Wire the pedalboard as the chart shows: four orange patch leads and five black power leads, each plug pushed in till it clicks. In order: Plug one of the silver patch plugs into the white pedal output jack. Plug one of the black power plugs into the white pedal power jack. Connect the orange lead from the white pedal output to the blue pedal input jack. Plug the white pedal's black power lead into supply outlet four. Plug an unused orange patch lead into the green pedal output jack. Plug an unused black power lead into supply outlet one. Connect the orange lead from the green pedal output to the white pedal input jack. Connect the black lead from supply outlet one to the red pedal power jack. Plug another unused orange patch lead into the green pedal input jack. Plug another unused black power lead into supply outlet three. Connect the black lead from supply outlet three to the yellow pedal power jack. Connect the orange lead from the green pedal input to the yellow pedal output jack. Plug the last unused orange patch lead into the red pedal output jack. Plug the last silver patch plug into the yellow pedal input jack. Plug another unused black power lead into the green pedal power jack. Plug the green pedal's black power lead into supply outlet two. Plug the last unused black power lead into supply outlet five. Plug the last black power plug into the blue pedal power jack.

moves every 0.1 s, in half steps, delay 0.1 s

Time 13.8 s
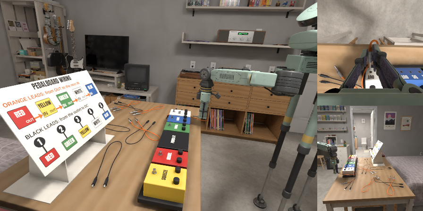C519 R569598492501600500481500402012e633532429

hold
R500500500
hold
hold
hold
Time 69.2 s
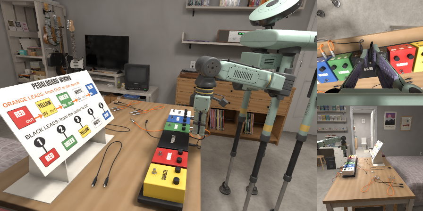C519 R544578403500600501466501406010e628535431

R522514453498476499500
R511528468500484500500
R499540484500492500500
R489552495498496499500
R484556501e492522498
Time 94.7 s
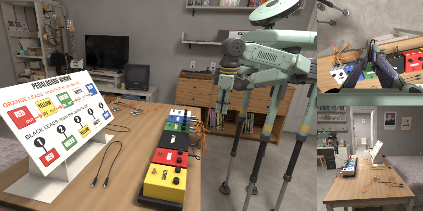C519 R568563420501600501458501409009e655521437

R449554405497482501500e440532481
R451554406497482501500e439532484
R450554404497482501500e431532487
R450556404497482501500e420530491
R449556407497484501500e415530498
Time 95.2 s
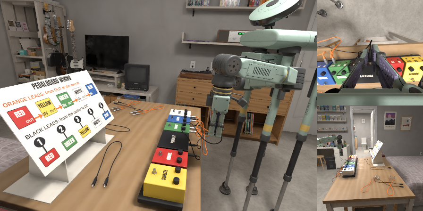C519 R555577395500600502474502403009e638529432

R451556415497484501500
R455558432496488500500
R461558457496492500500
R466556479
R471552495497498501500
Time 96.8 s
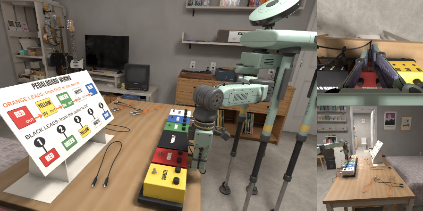C519 R539599378500600500483500401009e610542433

R485500504
R482498505
R480498506
R482500505
hold
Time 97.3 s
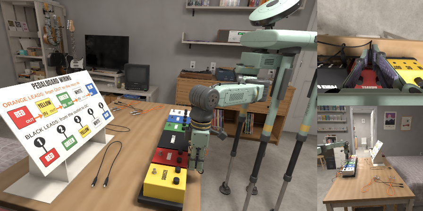C519 R537599378501600500483500401009e606543434

hold
hold
R495498502
R497500501501502503510
R497498501501502503506
hold
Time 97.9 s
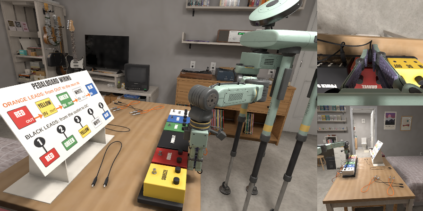C519 R536599378500600500483500402011e606543434

R500500500
R502498501e503490499
R503484499
R506468501
R512454512
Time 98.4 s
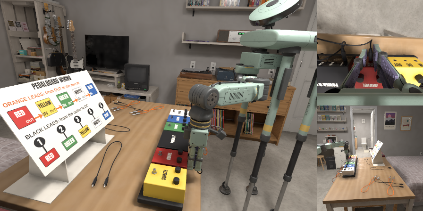C519 R536597378500600500482500402016e607541434

R519446531500500500485
R524460562
R530482591e591480485
R533496608502502501500e594484489
R533500613e582488494
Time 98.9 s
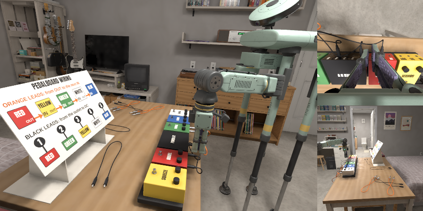C519 R541587390499600499482499402003e622535432

R531502612e567492498
R529506607503502499500e553494501
R523518582
R516532556
R507548528
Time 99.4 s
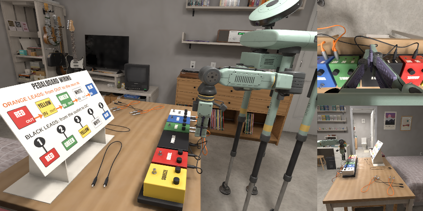C519 R549589418499600499481499402000e639533431

R502558510
R501552498502500501500e502524496
R506542496e505516498
R521526488
R535514481
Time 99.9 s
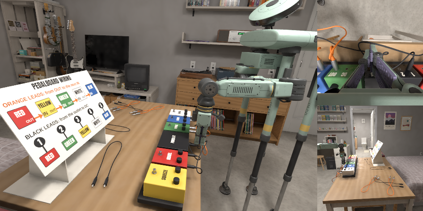C519 R550602421499600500481500402000e641539430

R545508475
R551506471
R554506470e545498508
R554504470
R552502474
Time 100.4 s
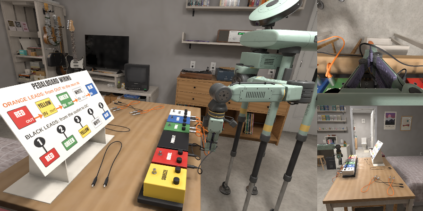C519 R562604414498600500481500402000e652541432

R548496474
R533476482
R517450488
R502428496e496458505
R494420499e489454504
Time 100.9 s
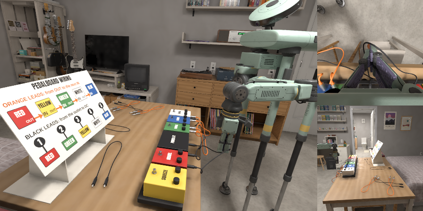C519 R572599409498600500481500402000e660539434

R490432502e488464503
R495456502e490478502
R497478501
hold
hold
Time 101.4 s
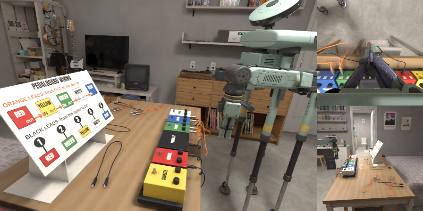C519 R571584409499600500481500402000e658531435

hold
hold
hold
hold
hold
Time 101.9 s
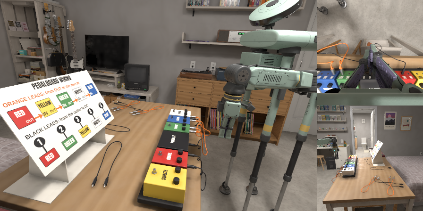C519 R571584409499600500481500402000e658531435

hold
hold
hold
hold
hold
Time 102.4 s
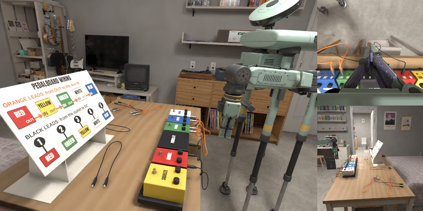C519 R571584409499600500481500402000e658531435

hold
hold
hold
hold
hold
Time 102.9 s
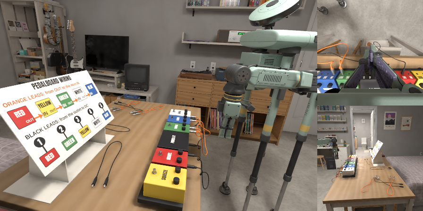C519 R571584409499600500481500402000e658531435

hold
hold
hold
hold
R495496506500498500500
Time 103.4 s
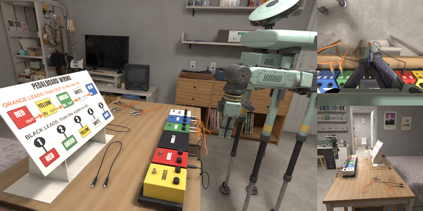C519 R571584409499600500481500402000e658531435

R485490517500496500535
R467488537500494500500
R451490557500490500500
R437496572500486500500e450482494
R427498585500482500500e436478494
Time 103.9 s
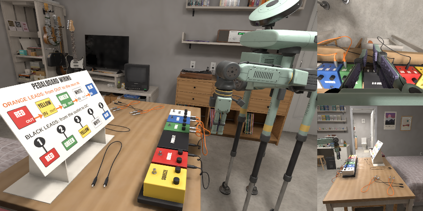C519 R563582418499600500487500401019e654530434

R426500587500482500500e434482495
R425500589500484500500e428486497
R423500590502482501500e420488500
R422500591502482501500e416486505
R423500590500482500500e412488509
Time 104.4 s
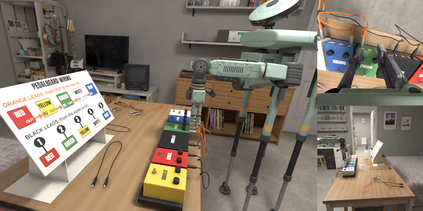C519 R543582442499600500504500400035e635525433

R425500589500482500500e412488514
R426500587502484501500e412492518
R423498588502484501500e408490525
R423500590500482500500e406494531
R423500590499482502500e408494536
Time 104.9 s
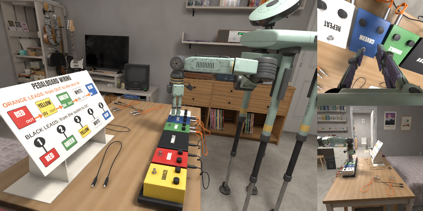C519 R522582465500600500519500402035e611522437

R423500590499482502500e409494543
R423500588500482500500e411498549
R425500589502484501500e413502554
R424500590501484503500e415504559
R423500590499482502500e418504567
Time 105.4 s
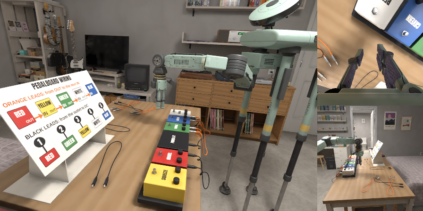C519 R502582489501600500535500406035e586521450

R423500590499482502500e418506576
R423500588501484503500e426510578
R423500588501484503500e427516585
R429504581499484502500e434516588
R436514574500484500500e444520586
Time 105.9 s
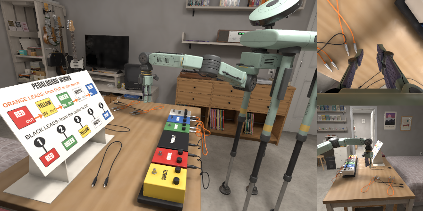C519 R481582513501600500550500413035e564523471

R453528553499488502500
R469542534
R484552515501498503500
R494554504
R501544498
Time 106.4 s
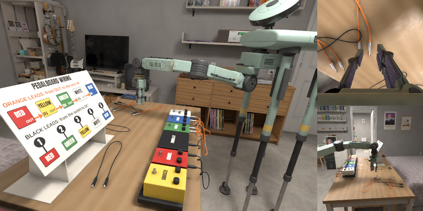C519 R472592524500600500556500417035e553530486

R501528498
R500514500500500500500
hold
hold
hold
R500504500500500500492
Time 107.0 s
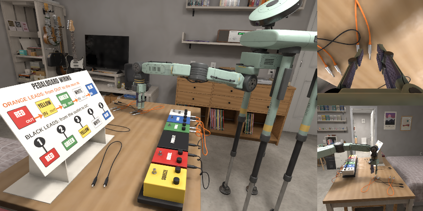C519 R472597524500600500556500417035e553534485

R502510501e503494499
R502524501e501502498
R500534500
R500544500
R500542500
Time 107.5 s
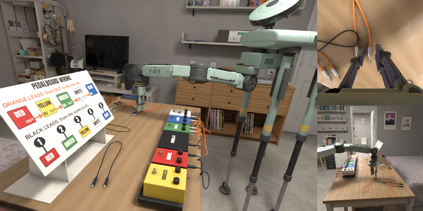C519 R472603524500600500556500417027e553535484

R500534500
R500524500
R500512500
hold
hold
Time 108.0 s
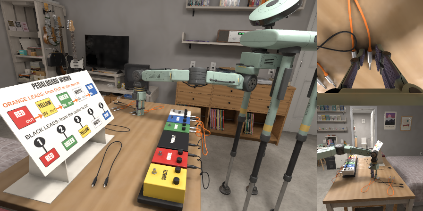C519 R472610524500600500556500417027e552539484

R500500500499500502473
hold
hold
hold
hold
hold
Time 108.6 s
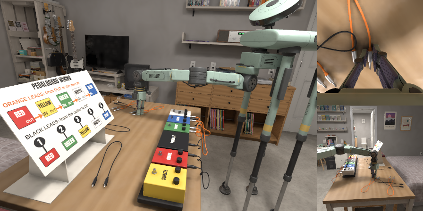C519 R472610524500600500556500417013e553539484

hold
hold
hold
hold
R500488500
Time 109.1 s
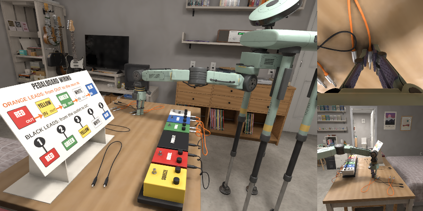C519 R472610524500600500556500417012e553539484

R500474500
R500452500
R500434500e504464506
R500416500e505456509
R500412500e504460511
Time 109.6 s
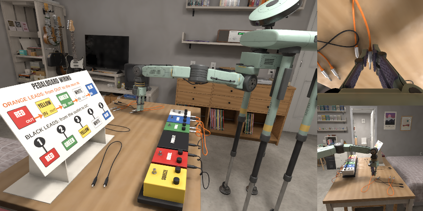C519 R472600524499600500556500417012e553534484

R507418494501502498500e509458504
R515426483501504498500
R532444464500508500500
R549468448500512500500
R565484429501516498500
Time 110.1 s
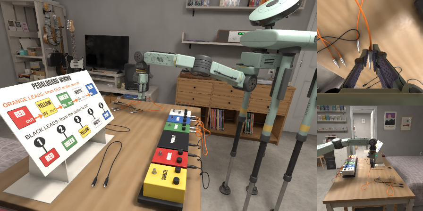C519 R475580520499600500554500416012e557524481

R573496420501518498500e565484413
R578500415499520497500e576484414
R579500416499520497500e577488421
R577500417501520498500e579494427
R578502415501520498500e582498433
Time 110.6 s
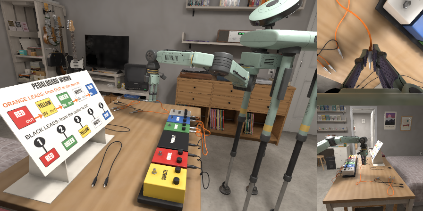C519 R495578500499600500539500408012e576519459

R581502412501520498500e587500437
R580502414499520497500e588502444
R578500413499522497500e590504450
R578502413501522498500e591506457
R577502417501520498500e590506465
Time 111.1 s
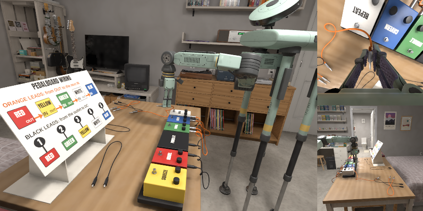C519 R516578477499600499521500402012e600519442

R573502420499518497500
R565500429499516497500
R559500435501514498500
R553500443501514498500e563506488
R550500446500512500500
